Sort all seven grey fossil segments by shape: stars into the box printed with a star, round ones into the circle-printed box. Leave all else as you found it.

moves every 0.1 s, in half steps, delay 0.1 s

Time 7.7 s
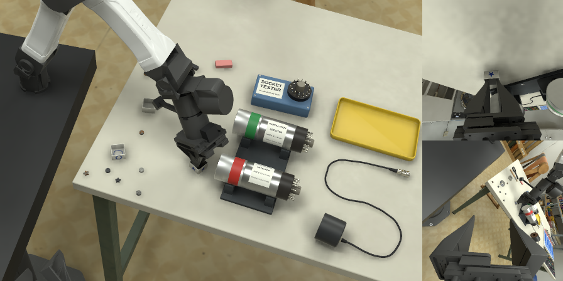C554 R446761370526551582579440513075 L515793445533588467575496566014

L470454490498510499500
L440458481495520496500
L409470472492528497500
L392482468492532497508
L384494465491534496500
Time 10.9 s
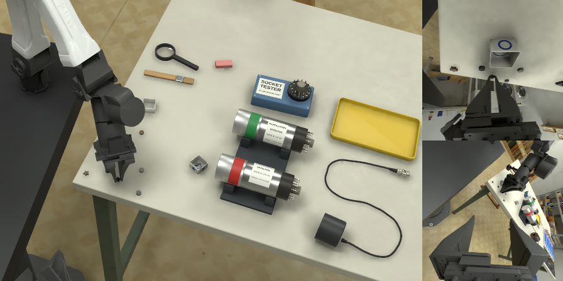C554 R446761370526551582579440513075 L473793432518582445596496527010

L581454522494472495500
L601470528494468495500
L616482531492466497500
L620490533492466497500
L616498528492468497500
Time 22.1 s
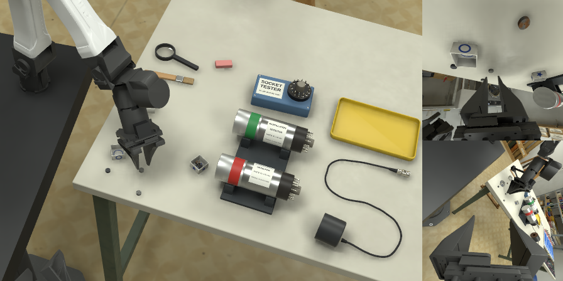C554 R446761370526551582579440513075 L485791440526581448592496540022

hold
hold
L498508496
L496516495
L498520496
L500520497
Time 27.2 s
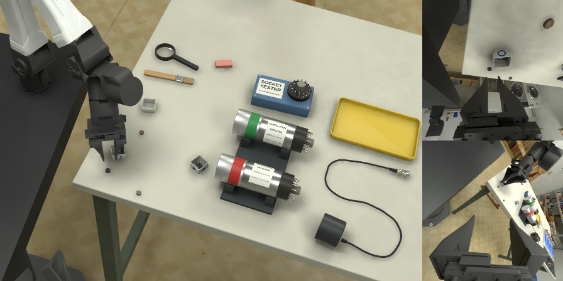C554 R446761370526551582579440513075 L467788441510584446599497512022

L498514493
hold
L501504498
hold
hold
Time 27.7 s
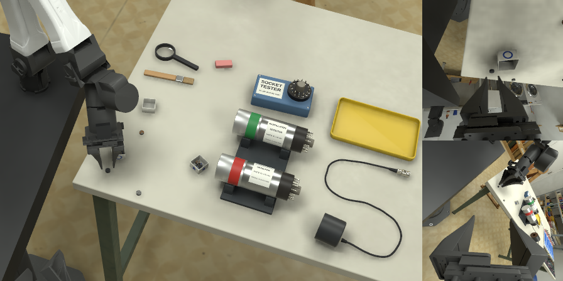C554 R446761370526551582579440513075 L466791438510582444599496513022

hold
L500508500
L498514499
L500518497
L501518498
L501514498
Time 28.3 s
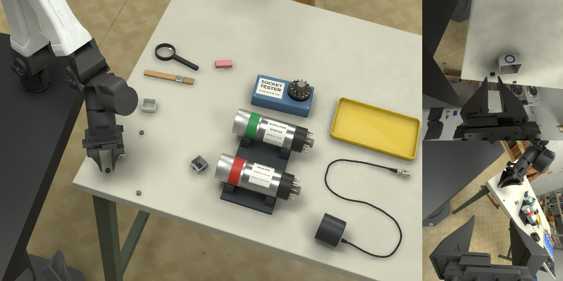C554 R446761370526551582579440513075 L466794438510582444599496513022

L503508500
L503504500
L503504500500498500486
hold
hold
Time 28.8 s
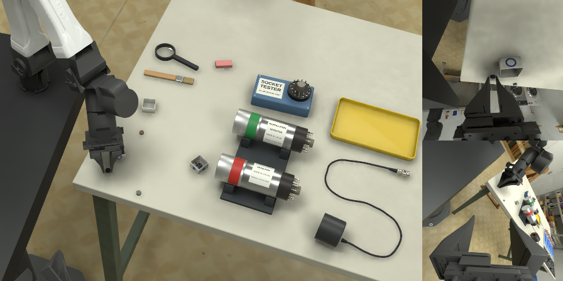C554 R446761370526551582579440513075 L466795438510582444599497514010

L500504503500500500500
L500498503
L499486502500500500497
L500472507498500499505
L507458515492502497500
L511458528488502499500
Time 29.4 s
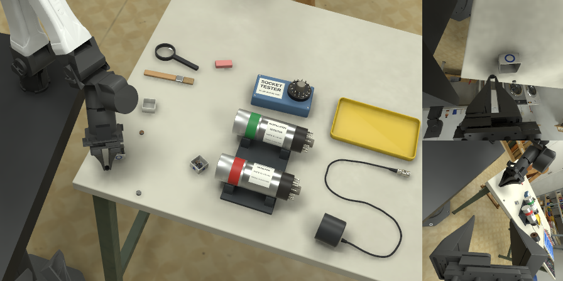C554 R446761370526551582579440513075 L466792439511581443599497514010

L518468543486502499500
L519482549487502498500
L516496542490504497500
L509506529493504500500
L504508515494502501500
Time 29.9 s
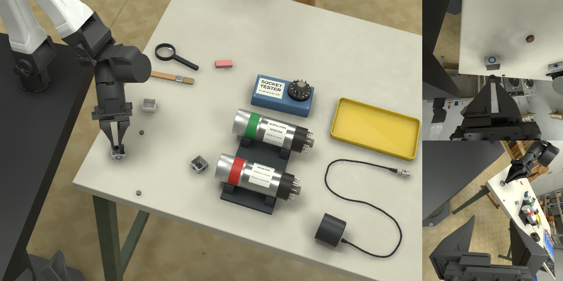C554 R446761370526551582579440513075 L470786448512575435599496513010

L501508508
hold
hold
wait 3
L498508499
L497516498
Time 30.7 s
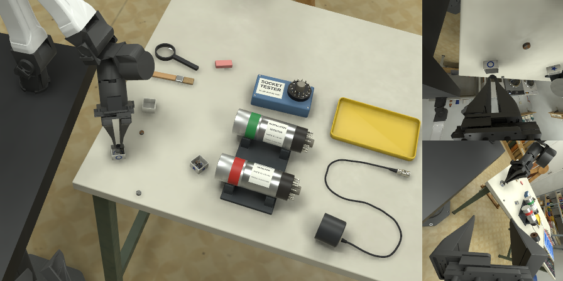C554 R446761370526551582579440513075 L471788449511574434599496513010

L498522499
L500522497
L501518496
L502512494
hold
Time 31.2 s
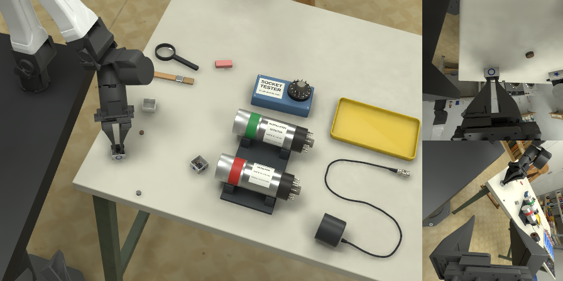C554 R446761370526551582579440513075 L470792449511574434599496513010

L502504497500500500510
L501502498500500500504
hold
hold
hold
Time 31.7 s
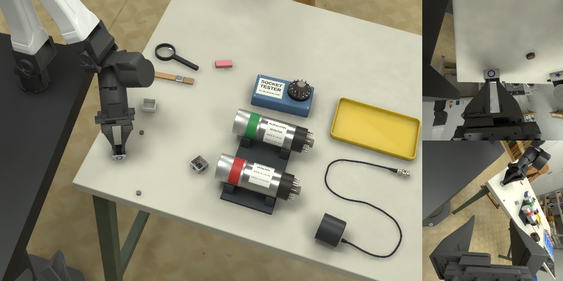C554 R446761370526551582579440513075 L471793448511574434599496512014

hold
L499484502
L501468506502496501500
L511462518503488502500
L524470535508478503500
L535484550509468504500
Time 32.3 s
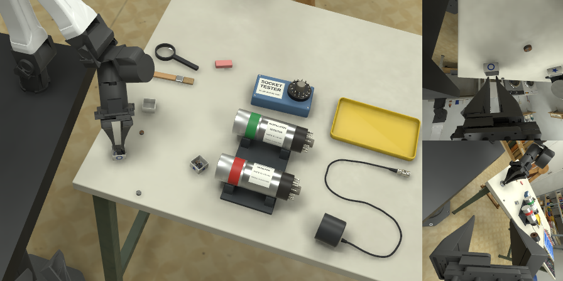C554 R446761370526551582579440513075 L471789449512574434599496513014

L539496558512462504508
L539506558512462504500
L537512554509466504500
L531518543508472503500
L523522529506478502500
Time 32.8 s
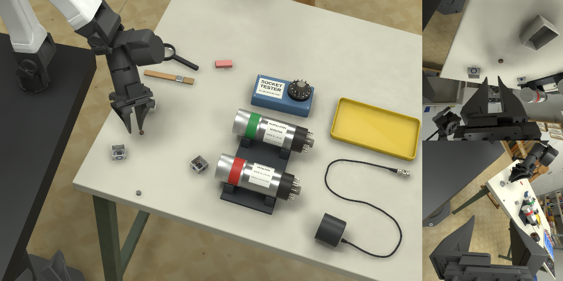C554 R446761370526551582579440513075 L480787462526580446592497540022

L514518515504486501500
L507512508503492500500
L503506502
hold
L502502501502498501500
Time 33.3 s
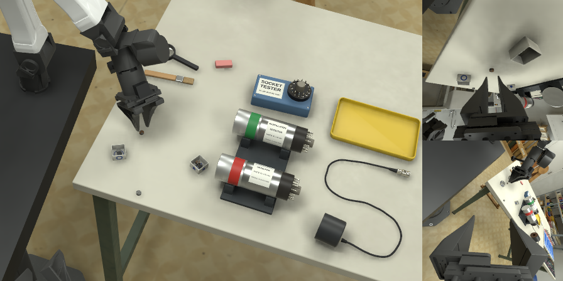C554 R446761370526551582579440513075 L483791465531582451587497549022

L502502501
L502502501500498500500
hold
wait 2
L500508497
L498516496
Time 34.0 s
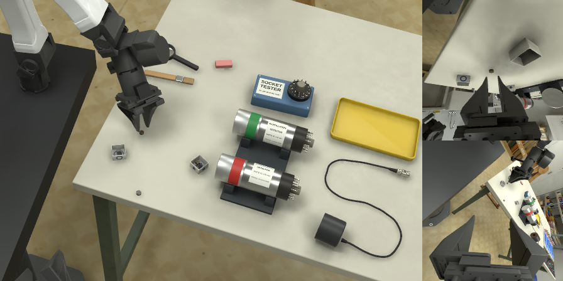C554 R446761370526551582579440513075 L483791466531582452587497550022

L500520497
L501520498
hold
L502508501
hold
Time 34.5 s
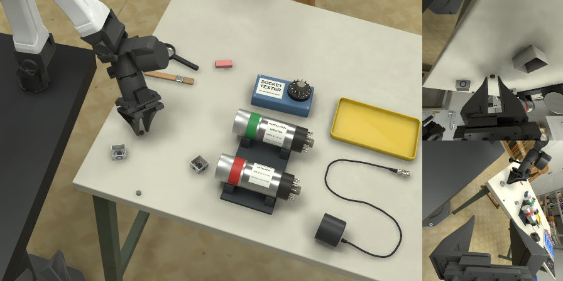C554 R446761370526551582579440513075 L482795465531582452587497550022

L500504500500500500487
hold
hold
L502502501500500500497
hold
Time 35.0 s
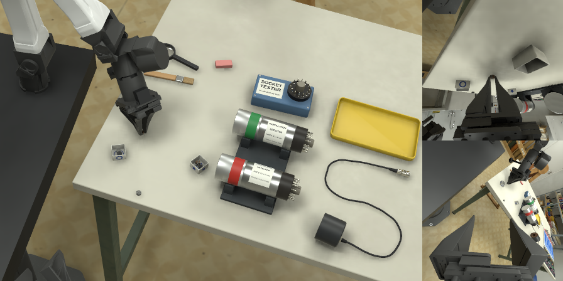C554 R446761370526551582579440513075 L483795465531582451587497550010

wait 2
L499492502
L497480500502502501500
L492466491503512500500
L483460483504522501500
L470464466506532502500
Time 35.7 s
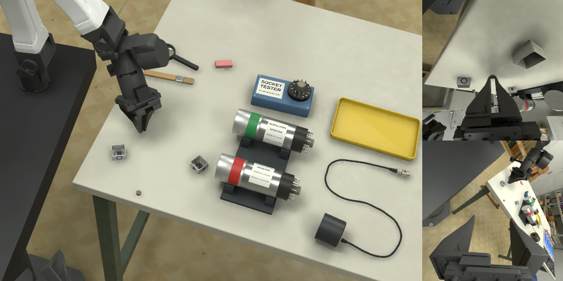C554 R446761370526551582579440513075 L482792464530582451588497548010

L460470453505538504500
L456482448505538504500
L459492448505536504500
L465500457504530501500
L474506468504522501500
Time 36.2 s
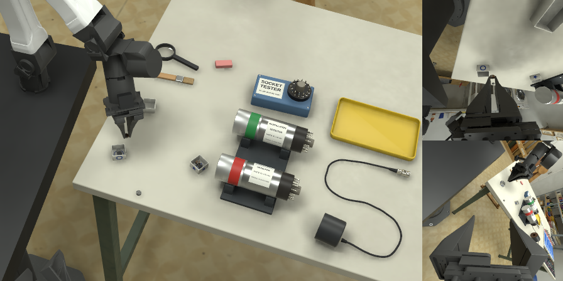C554 R446761370526551582579440513075 L474786455514585449597497522010

L483510483503514502500
L493510492502508501500
L498506499
hold
L498502499500502500500
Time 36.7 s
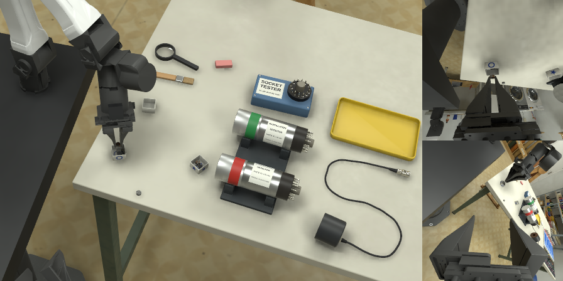C554 R446761370526551582579440513075 L471787450508586449599497512010

hold
hold
L503508500
L503518500
L501522498
L500522500
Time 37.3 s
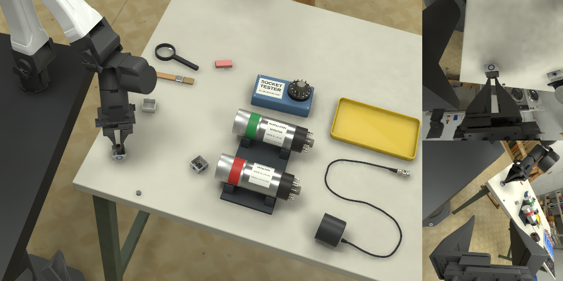C554 R446761370526551582579440513075 L471790450508586449599498511010

L499516502
L498512503
hold
L499504504502500501505
hold
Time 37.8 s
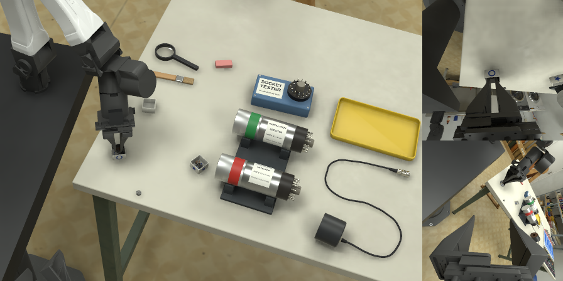C554 R446761370526551582579440513075 L470792451508586449599497511010

hold
hold
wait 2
L500484500
L502470497
L512462477497496498500
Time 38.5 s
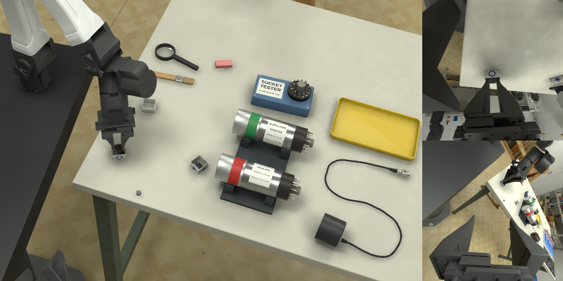C554 R446761370526551582579440513075 L470792451507586449599498511015

L524468453494490498500
L536478427492486497500
L546492414492484497508
L550506412492484497500
L546518420492486497500
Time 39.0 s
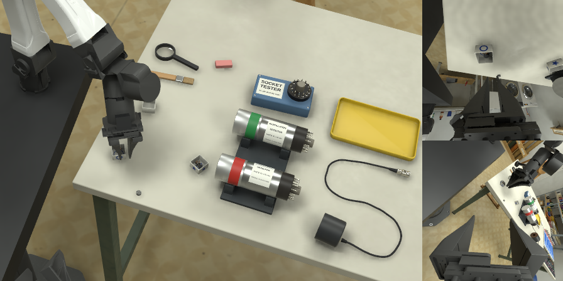C554 R446761370526551582579440513075 L476786439513583446598497518022

L536524437492488497500
L525526456495490496500
L515520473497494498500
L509514487498496499500
hold
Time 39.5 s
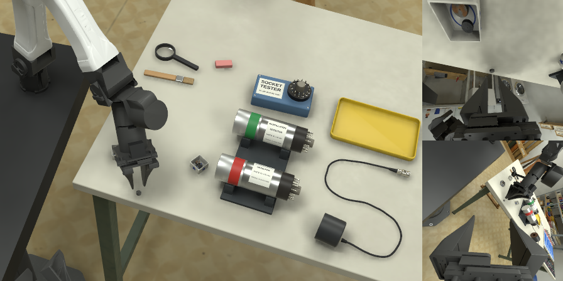C554 R446761370526551582579440513075 L484791426519580444596496526023

L502502497
hold
hold
hold
L502508497
L501514496
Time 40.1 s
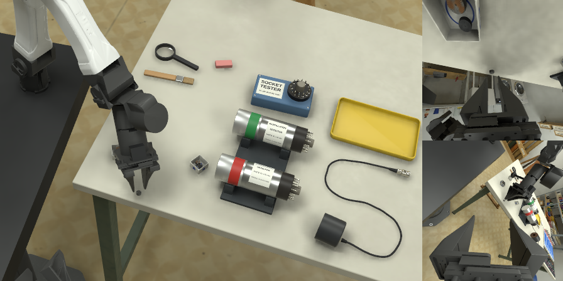C554 R446761370526551582579440513075 L484791425519580443596496527023

L500518497
L498518499
L500514500
hold
hold
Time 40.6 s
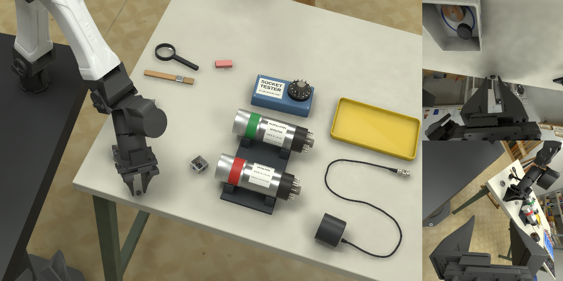C554 R446761370526551582579440513075 L483795425519580443596496527023

L501502498500500500486
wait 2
L500502500500500500497
hold
L500492500
L499480502
